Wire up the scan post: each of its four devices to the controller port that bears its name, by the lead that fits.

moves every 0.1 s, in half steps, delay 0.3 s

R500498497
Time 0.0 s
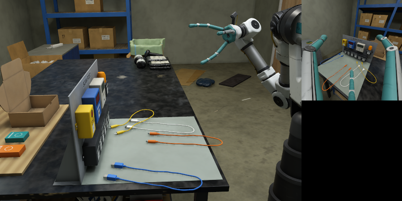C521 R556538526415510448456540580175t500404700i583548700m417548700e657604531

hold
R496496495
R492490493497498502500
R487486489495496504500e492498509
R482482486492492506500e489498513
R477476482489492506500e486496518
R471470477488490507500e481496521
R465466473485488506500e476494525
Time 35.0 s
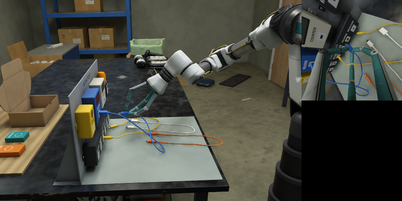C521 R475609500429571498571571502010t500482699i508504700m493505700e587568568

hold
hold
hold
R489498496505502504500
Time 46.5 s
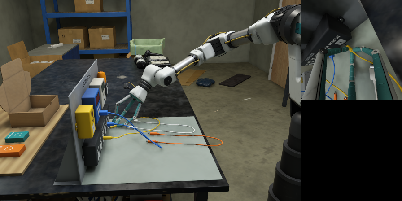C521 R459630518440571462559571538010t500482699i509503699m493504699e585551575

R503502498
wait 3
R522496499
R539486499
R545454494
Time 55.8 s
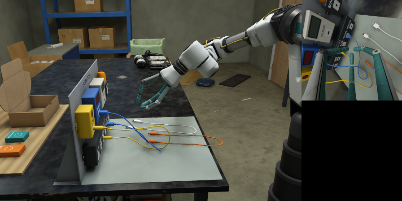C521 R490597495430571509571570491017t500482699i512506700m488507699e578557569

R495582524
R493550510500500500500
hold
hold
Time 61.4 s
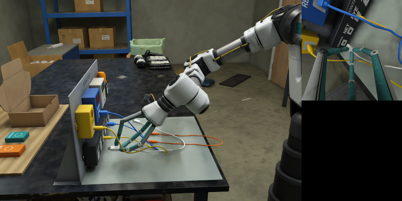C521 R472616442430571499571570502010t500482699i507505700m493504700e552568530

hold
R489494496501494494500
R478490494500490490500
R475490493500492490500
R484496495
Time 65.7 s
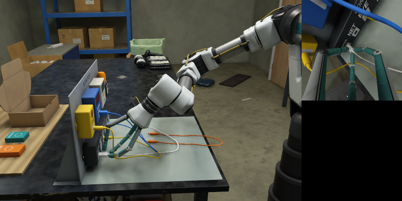C521 R462618441434575494574567504018t500482699i512510700m489509700e549565527

R517478500i500499500
R537456503
R560432508500502500500
R578422515501504502500
R589420524501506502500m499500500
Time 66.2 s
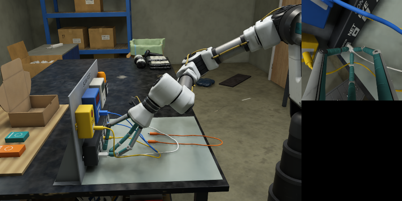C521 R464616441434575494574567505016t500482699i511507699m489507699e549565528

R595426532501508502500
R597440548501508502500
R598454562502510503500
R597472575502510503500
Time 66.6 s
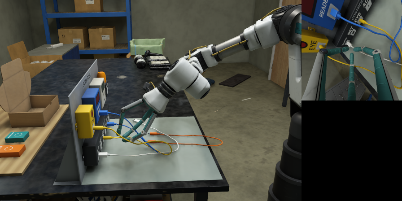C521 R477604445433574496574567503016t500482699i511507699m489507699e550562533

R595486582502510503500
R590500585501510502500
R586512583501510502500
R575528571501510502500
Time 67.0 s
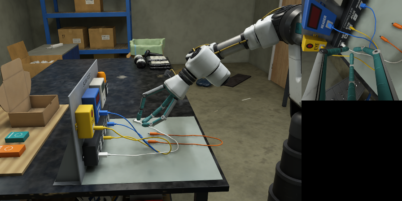C521 R494596456431572500572569499016t500482699i511507699m488507699e555562542

R560540555501508502500e572534547
R549552543501506502500e590568528
R539574533503506500500e594574520
R530592527501506502500
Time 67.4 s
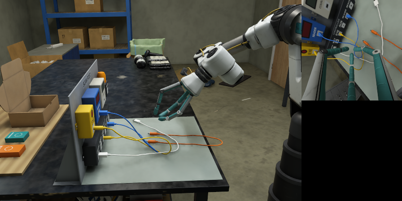C521 R508599471430571504571570495016t500482699i511507699m488507699e566564555

R513592518
R500576510501502502500
R497546502
hold
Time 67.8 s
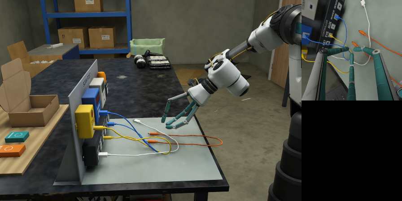C521 R515612477430571507571570493016t500482699i511507699m488507699e581575559

hold
R500498497
hold
hold
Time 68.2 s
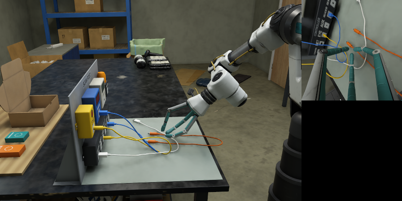C521 R514621478430571507570571493016t500482699i511507699m488507699e586577560

hold
R486508498
R470518500500502500500
R457530502
R454532502
R461532501
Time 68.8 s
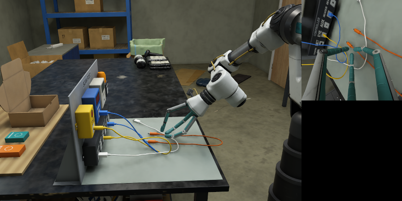C521 R513621478430571507570571493016t500482699i511507699m488507699e585577560

R473528500
R486522501
R494516499
hold
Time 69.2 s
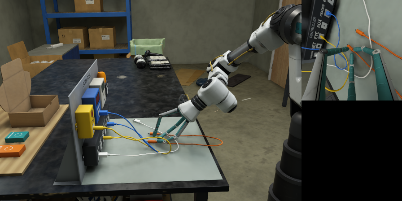C521 R505627479430571508571570492016t500482699i511507699m488507699e584577558

hold
R502504499i501503501m499503502
Ri501505501m499504502
Ri501507502m498506503
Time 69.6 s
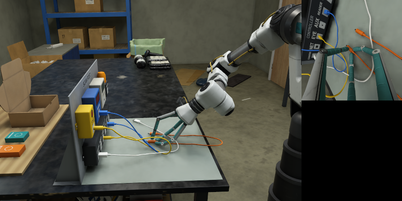C521 R503630479430571508570571492015t500482699i511505699m489505699e584578558

Ri488499497m511498498
Ri482496495m516495496
Ri484496496m514496496
Ri488499497m512500497
hold
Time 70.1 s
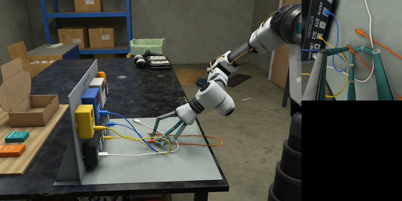C521 R503630479430571508570571492014t500482699i510505699m491505700e584578558

Ri489501497
hold
hold
R502500499
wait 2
R504480499
R504458502
R495426514
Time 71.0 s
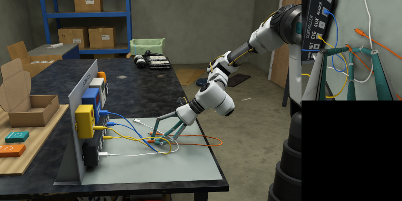C521 R503630479430571508570571492009t500482699i507503699m492502699e584578558

R481408529501498502500
R456416555501494502500
R435438577500490500500
R421464595500490500500
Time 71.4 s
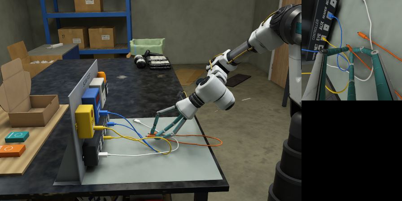C521 R503622480430571508570571492010t500482699i507505699m492504700e583576559

R416480602500488500500
R413492604500488500500
R413498604500488500500
R414510596498490501500
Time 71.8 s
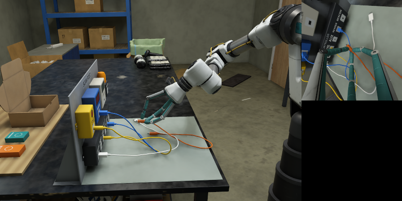C521 R492613494430571504571571496010t500482699i507505699m492504700e585564569

R419522582500492503500
R429528552
R442526526501498502500
R464516504
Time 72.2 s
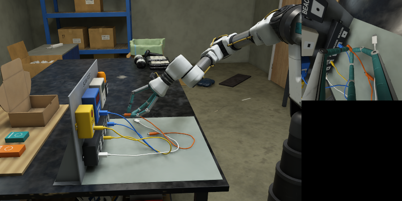C521 R476614512430571499571570501010t500482699i507505699m492504700e590554577

hold
hold
hold
hold
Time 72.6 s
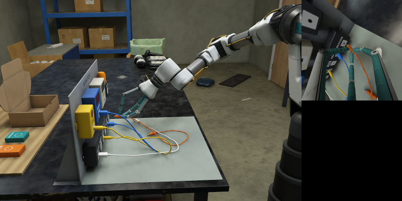C521 R466618517429571498571571502010t500482699i507505699m492504700e588555575

R492500499500490500500
R482500499500482500500
R479500498500484500500
R485500496
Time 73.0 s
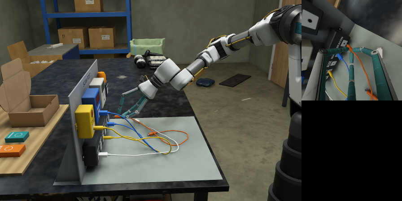C521 R466618517429571498570571502010t500482699i507505699m492504700e587555575

R491502494
R494502495
R492500496
R493496498
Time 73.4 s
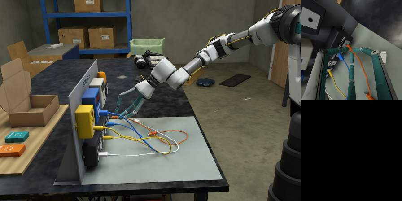C521 R463619516430571492570571508010t500482699i507505699m492504700e587554575

R495496496
hold
hold
hold
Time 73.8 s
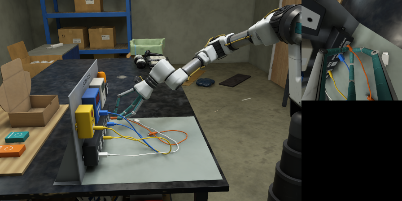C521 R461619516430571492570571508011t500482699i507505699m492504700e585554574

R496496498
R492494499
R487492499
R483492497
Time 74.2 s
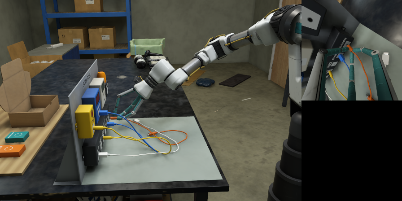C521 R461619516430571492570571508011t500482699i507506699m492505700e585554574

hold
hold
hold
R493494498
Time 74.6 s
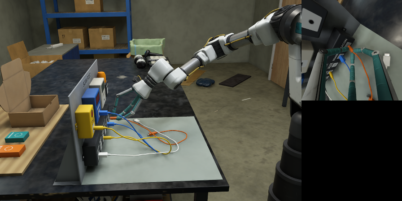C521 R460619516430571492571570508015t500482699i507509700m492509700e584554574

hold
R490492497
R473488497
R456480495
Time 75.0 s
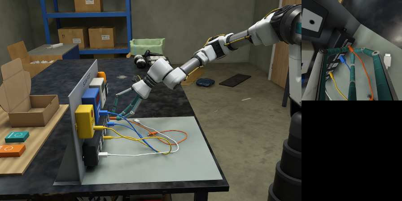C521 R460619516430571492571570508015t500482699i507510700m492509700e584554574

R454478494
R465480496
R496496498
R520510500
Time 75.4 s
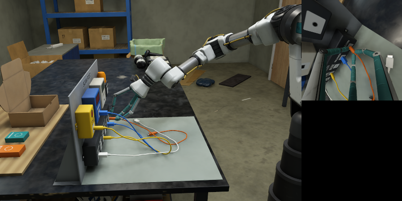C521 R457617516431572492571570508022t500482699i506516699m491515701e582553573

R523512501
Ri490493497m513493496
Ri489500497m511500497
R504498499
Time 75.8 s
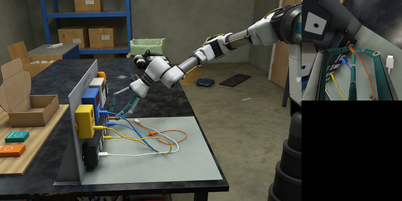C521 R458618516431571492571570508016t500482699i507511700m492510701e582553573

hold
hold
hold
Ri504502500m493498497
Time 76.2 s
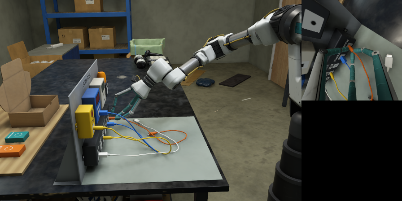C521 R459618516430571492570571508014t500482699i507509700m492508701e583554573

Ri506503500m490497496
Ri507504500m487497496
Ri504501500m495500499
Ri500497500m503502502
Ri498496500m507502503
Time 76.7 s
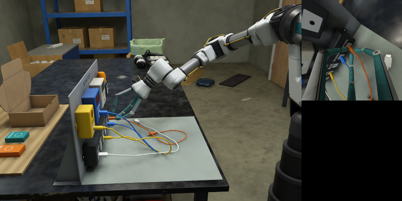C521 R459619516430571492570571508019t500482699i511511700m485505697e584554574

Ri498496500m506501502
hold
hold
Ri500499500
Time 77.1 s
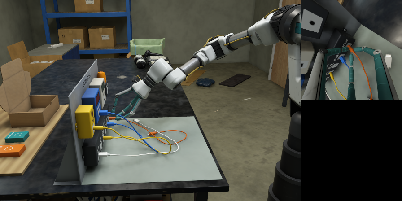C521 R459619516430571492570571508019t500482699i512509700m486507699e584554574

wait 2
R519478499500506500500
R539460499500512500500
R560458498500524500500
R571470495500536500500
R572486494500544500500
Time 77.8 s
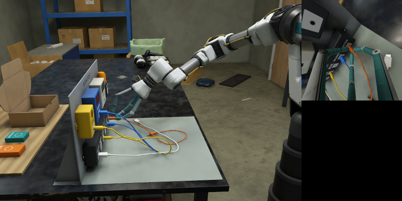C521 R460618516430571493570571507017t500482699i511507700m488507699e584554574

R568496492500546500500
R566500491500546500500
R564502493502546499500
R563502491502546499500e480532473
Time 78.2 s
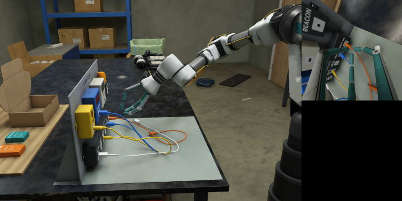C521 R471613517429571506570571494017t500482699i511507700m488507699e587555575

R564502493503546500500e477532469
R567504493503546500500
R567510493500544500500
R544528500500538500500
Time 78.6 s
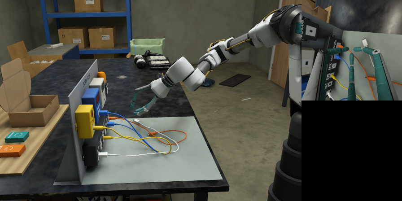C521 R482613517434571525566571475017t500482699i511507700m488507699e585561571

R518542507500528500500
R502538506502516499500
hold
R500504500
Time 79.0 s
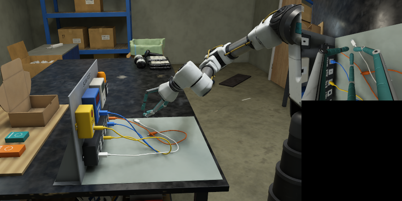C521 R493615517442571541557571458017t500482699i511507700m488507699e582567565

hold
hold
hold
R486506505500512500500
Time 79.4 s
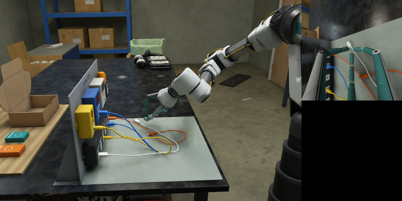C521 R494621519446571545554571455017t500482699i511507700m488507699e581570562

R471516511500524500500
R456526518500530500500
R454532522500528500500
R464530522501518502500
R474528519
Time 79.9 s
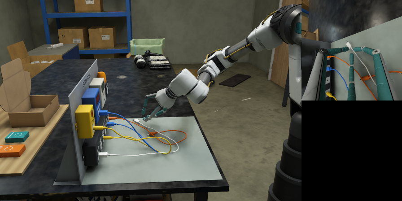C521 R492622520449571549552571452017t500482699i511507700m488507699e579571560

R488522511
R495516504
R500508500
Ri500501500
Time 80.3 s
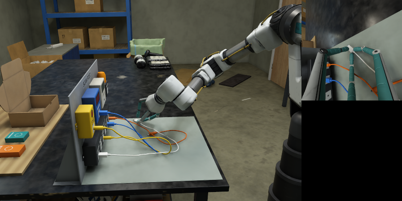C521 R485628524455571555545571446017t500482699i511507700m488507699e575574555

Ri500503500m500502501
Ri500505500m499504502
Ri500507501m499505503
Ri501508502m498507503
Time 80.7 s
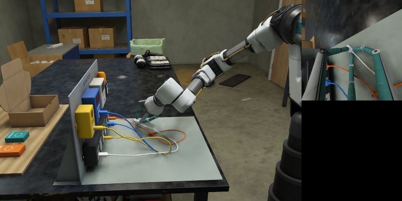C521 R484630525455570555545571446015t500482699i511505699m489505699e575574554

Ri501509502m497508503
hold
Ri485490495m515492494
Ri482488494m517490492
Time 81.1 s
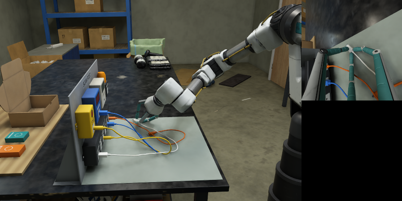C521 R484630525455570555544571446015t500482699i511506699m490505700e575574555

Ri485489495m515491493
Ri488498496m513499495
Ri489501497m512502496
Rm512502497
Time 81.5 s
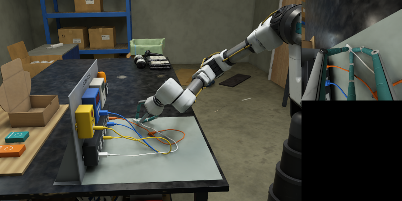C521 R484630525455570555545571446009t500482699i507502698m493501699e575574555

hold
hold
hold
hold
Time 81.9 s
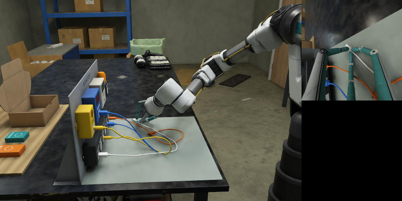C521 R484630525455570555545571446008t500482699i507501699m493501698e575574555

R503478498
R506456495500498500500
R507426492500490500500
R504408489500480500500
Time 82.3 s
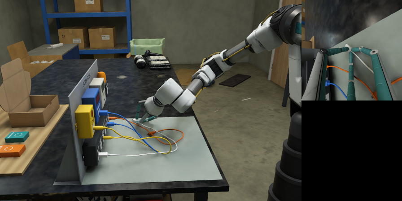C521 R484630525455570555545571446008t500482699i507502699m493501698e575574555

R503402483500470500500
R502408476500462500500
R502418469500456500500
R502430459500454500500
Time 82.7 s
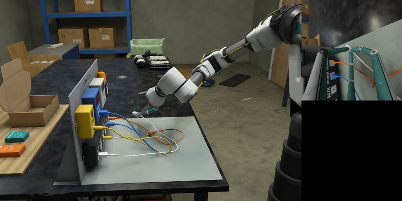C521 R485618524451571551549571449008t500482699i506502699m493501699e575571558

R502440452500454500500
R502448446502454499500
R501450444500456500500
R499452441500454500500
